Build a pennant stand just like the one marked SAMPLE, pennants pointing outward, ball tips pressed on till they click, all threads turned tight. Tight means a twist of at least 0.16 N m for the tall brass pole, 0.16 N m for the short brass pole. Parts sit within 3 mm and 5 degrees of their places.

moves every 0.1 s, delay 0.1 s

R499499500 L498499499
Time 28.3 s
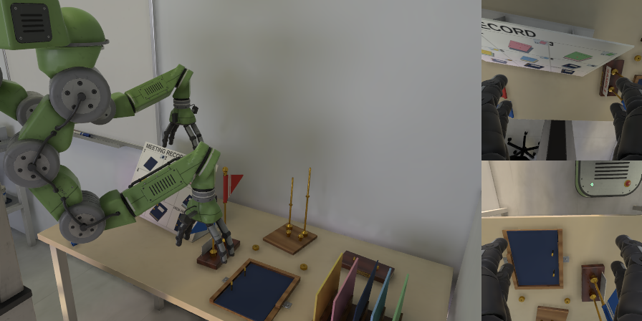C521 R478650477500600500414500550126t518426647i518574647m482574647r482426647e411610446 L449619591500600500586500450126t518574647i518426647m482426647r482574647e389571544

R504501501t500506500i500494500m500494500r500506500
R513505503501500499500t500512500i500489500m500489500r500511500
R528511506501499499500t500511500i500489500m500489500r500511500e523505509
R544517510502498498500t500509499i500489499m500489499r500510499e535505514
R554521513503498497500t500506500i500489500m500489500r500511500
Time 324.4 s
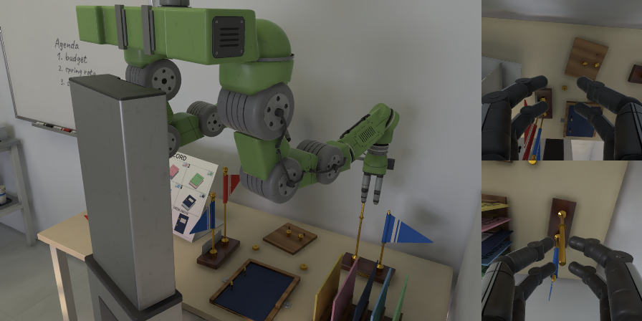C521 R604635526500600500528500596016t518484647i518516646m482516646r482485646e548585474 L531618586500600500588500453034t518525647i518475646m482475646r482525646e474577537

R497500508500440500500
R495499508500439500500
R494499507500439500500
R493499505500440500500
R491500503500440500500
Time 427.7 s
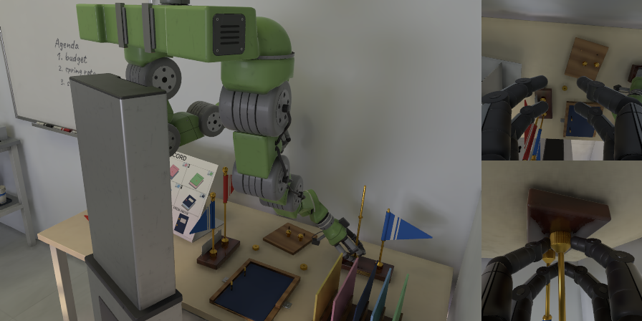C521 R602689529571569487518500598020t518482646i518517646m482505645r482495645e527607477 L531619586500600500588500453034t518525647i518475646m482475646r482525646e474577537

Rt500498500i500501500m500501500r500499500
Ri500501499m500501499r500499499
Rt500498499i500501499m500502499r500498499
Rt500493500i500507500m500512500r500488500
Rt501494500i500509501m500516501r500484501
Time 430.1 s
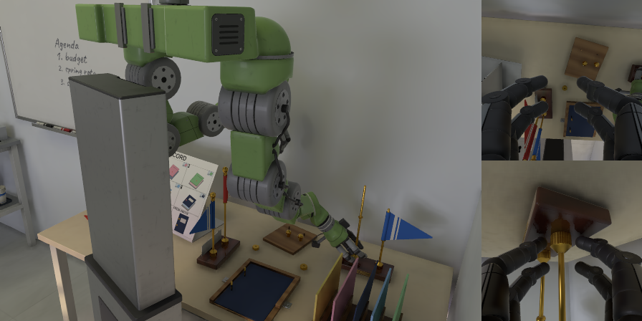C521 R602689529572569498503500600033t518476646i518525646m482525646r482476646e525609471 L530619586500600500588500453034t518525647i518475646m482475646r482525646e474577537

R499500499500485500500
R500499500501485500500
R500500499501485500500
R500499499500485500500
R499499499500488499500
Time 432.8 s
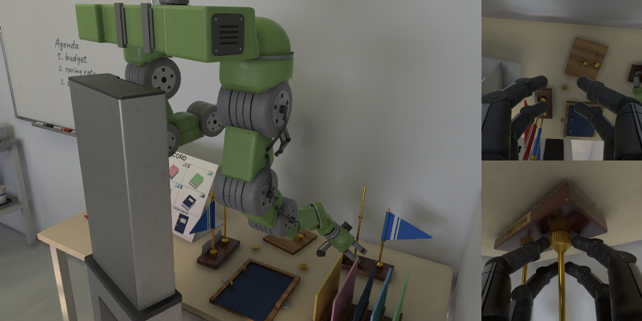C521 R602689530568569525467499594025t518479647i518520647m482509647r482494647e520612456 L531619586500600500588500453034t518525647i518475646m482475646r482525646e474577538

Rt500506498i500491497m500493496r500508496
Rt500517494i500476490m500479488r500523487
Rt500525488i500465481m500468478r500534476
Rt500527487i500463479m500466476r500536474
Ri500464480
Rr500535475
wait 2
R499499499500502500500
R499499499500504500500
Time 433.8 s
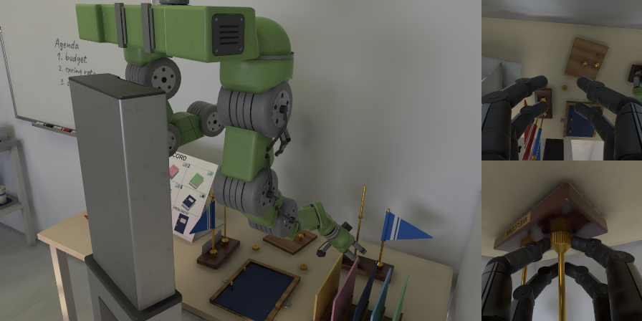C521 R602689530568569525467499594019t518482646i518517646m482506645r482497646e520612456 L531619586500600500588500453034t518525647i518475646m482475646r482525646e474577537

R499499499500506500500
R499499499500508500500
R499499499500509500500
R499499499500510500500
R499499499500510500500
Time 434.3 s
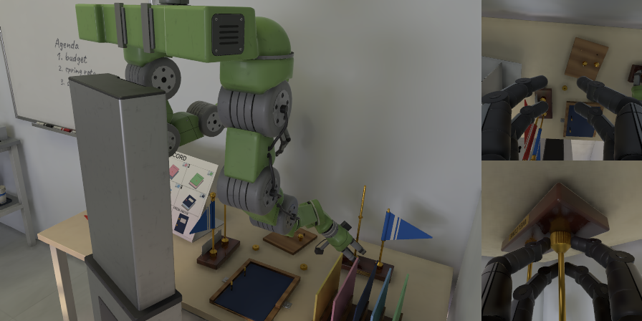C521 R602689530571569516478499598019t518482646i518517646m482506645r482497646e521612459 L531619586500600500588500453034t518525647i518475646m482475646r482525646e474577537

R500499499500510500500
R500499499500510500500
R500499500500509500500
R500499499500509500500
R499499499500509500500
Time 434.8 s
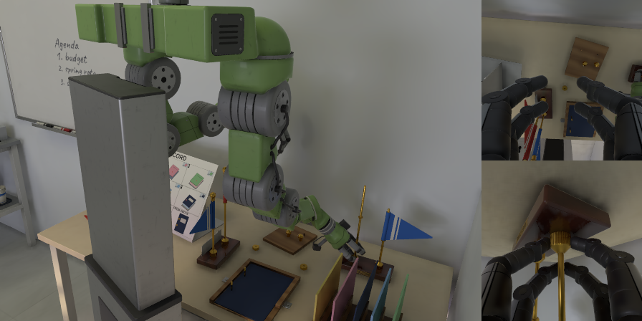C521 R602690529572569504495499600019t518482646i518516645m482506645r482497646e523611466 L531619586500600500588500453034t518525647i518475646m482475646r482525646e474577537

R499499499500507500500
R499498499500505500500
Ri499466482
hold
R499499499500501500500
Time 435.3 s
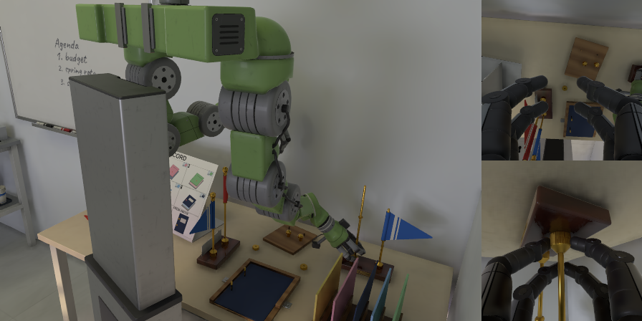C521 R602690529573569498503500600019t518482646i518516645m482506645r482497646e525610470 L531619586500600500588500453034t518525647i518475646m482475646r482525646e474577537

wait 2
Rt501520491i499473488m500473484r500527483
Rt500507498i500490497m500490496r500510496
Rt500499500i500500501m500501500r500499500
Rt500499500i500501500m500501500
Rt500499499i500502499m500501499r500499499
R500499499t500499499i500502499m500502499r500499499
Rt500495500i500505500m500507500r500493500
Rt500492501i500508501m500515501r500485501
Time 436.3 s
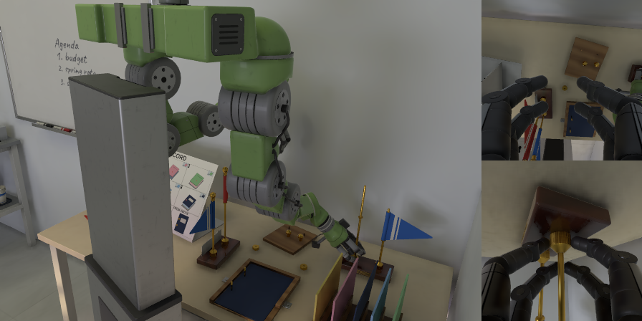C521 R602689529572569497504500600024t518479646i518519645m482509646r482494646e525609470 L531619586500600500588500453034t518525647i518475646m482475646r482525646e474577537

Rt501494501i500506501r500483501
Rt501498500i500503501
Rt501502500i500499501
Rt500503500i500499500m500502500
Rt500503500i500499500
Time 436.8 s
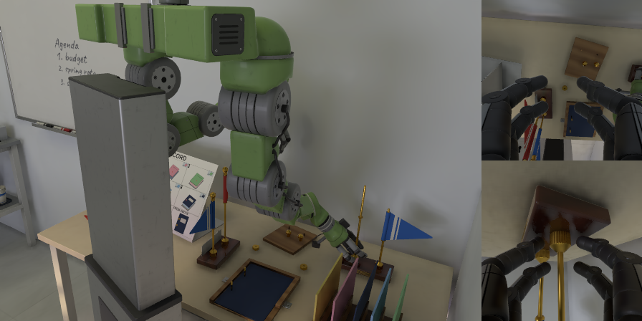C521 R602689529572569497504500600037t519473647i518525647m482523647r482477647e525609470 L531619586500600500588500453034t518525647i518475646m482475646r482525646e474577537

hold
hold
R496496499e500491502
R491492499e497493499
R483484500
R477479500
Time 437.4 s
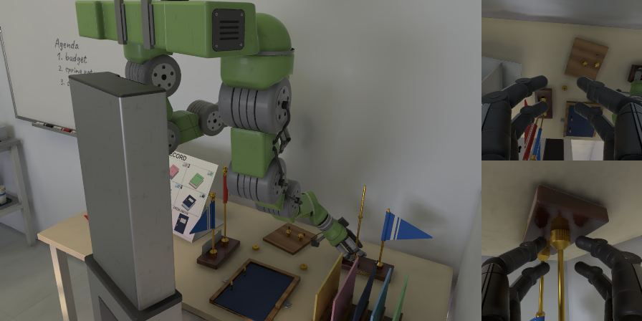C521 R600688529573569497504499600033t519475647i518524647m482524647r482476647e524607470 L531618586500600500588500453034t518525647i518475646m482475646r482525646e474576537

R477477501
R482482500
R490489500
hold
hold
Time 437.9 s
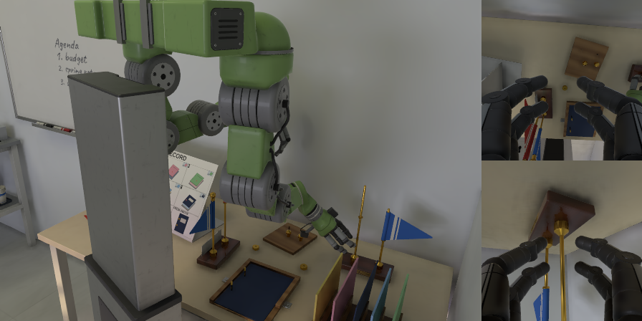C521 R591679529572569498504499600033t519475647i518524647m482524647r482476647e518608464 L530618586500600500588500453034t518525647i518475646m482475646r482525646e474576537

hold
Rr500499500
Rt500493502i500507502m500507502r500492502
Rt500477504i500523504m500523504r500477504
Rt500461502i500539502m500539502r500464502
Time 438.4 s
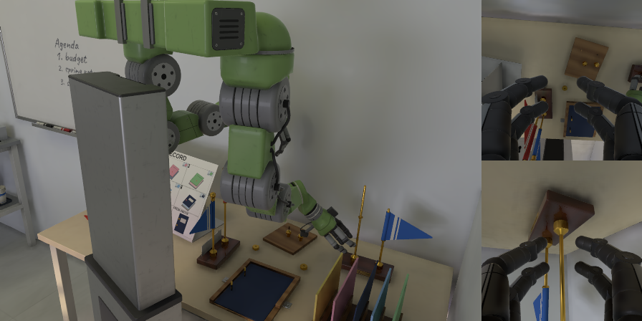C521 R591679529572569497504500600035t519474647i518526647m482525647r482474647e518608464 L531619586500600500588500453034t518525647i518475646m482475646r482525646e474576537

Rt500460498i500541498m500541498r500459498
Ri500529496m500529496r500470496
Rt500487497r500484496
hold
Rt500498499
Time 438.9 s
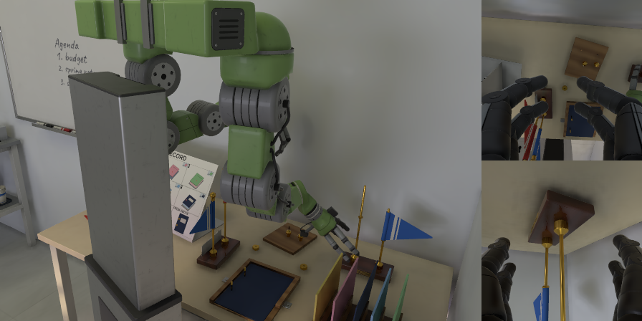C521 R591679529572569497504500600126t519428647i518572647m482572647r482428647e518608464 L531619586500600500588500453034t518525647i518475646m482475646r482525646e474576537

hold
R499496499t500508500i500496500m500496500r500505500
R499488499t500513500i500490500m500490500r500511500
R499475500t500512500i500489500m500489500r500512500
R500459500t500508499i500490499m500490499r500511499
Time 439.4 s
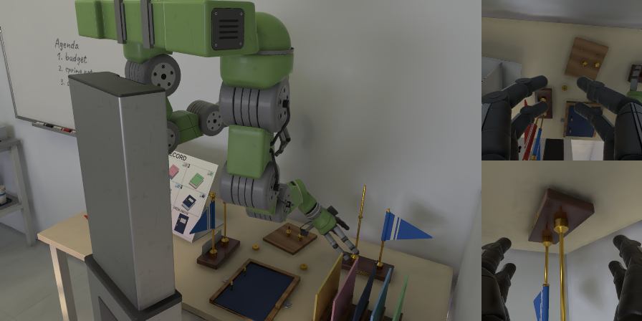C521 R591677529572569497504500600119t519433647i518569647m482569647r482432647e518607464 L531619586500600500588500453034t518525647i518475646m482475646r482525646e474576537

R500447499t500505500i500490500m500490500r500511500
R500440499t500504500i500489500m500489500r500512500
R500438499t500505500i500489500m500489500r500513500
R500438499t500506500i500489500m500489500r500512497
R500439499t500508500i500489496m500489496r500512492
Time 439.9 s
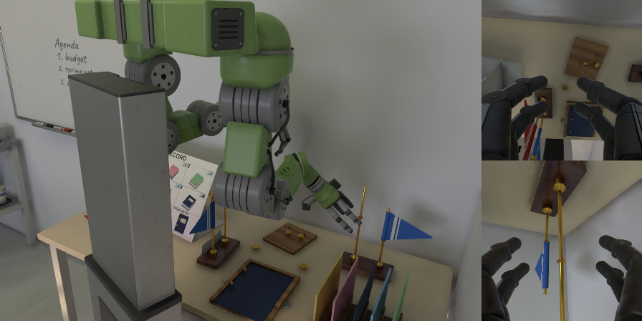C521 R591651530572569498503499600092t519444647i518552647m482552647r482450647e516603459 L530618586500600500588500453034t518525647i518475646m482475646r482525646e474576537

R500441499t500508500i500489491m500489491r500513486
R500449500t500508498i500488485m500488485r500512487
R500463499t500509494i500489487m500489487r500511491
R500478499t500509491i500489492m500490492r500510497
R500490499t500510488i500489497m500490497r500506499
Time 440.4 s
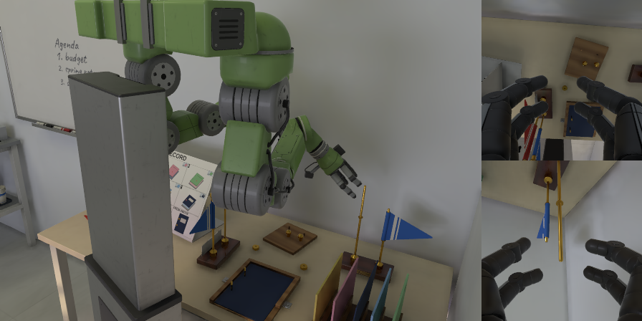C521 R591624530572569498503499600060t519457645i518533633m482533633r482470631e517596461 L531619586500600500588500453034t518525647i518475646m482475646r482525646e474576537

Rt500511489i500494499m500494499r500505500
Rt500510493i500495500m500495500r500505500
Rt500508497i500496500m500495500
Rt500507499
Rt500506500 B498505506
